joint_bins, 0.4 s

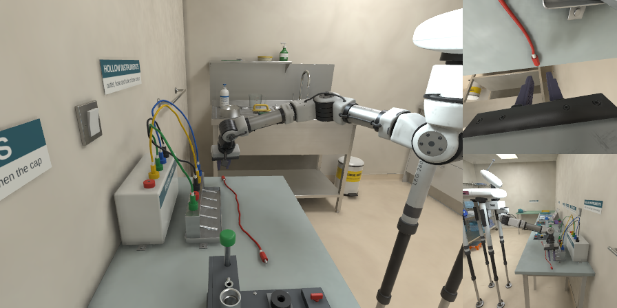R joints 69 96 -108 74 -111 74 -87, 764 -461 895, 7 -51 -85, 99 14 0, 26. Torso joints 668. Base. Camera 805 550 1325, -7 -94 -35, -100 7 1

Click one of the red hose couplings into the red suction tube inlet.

128 126 122 132 116 124 138 61 128 128 128 128
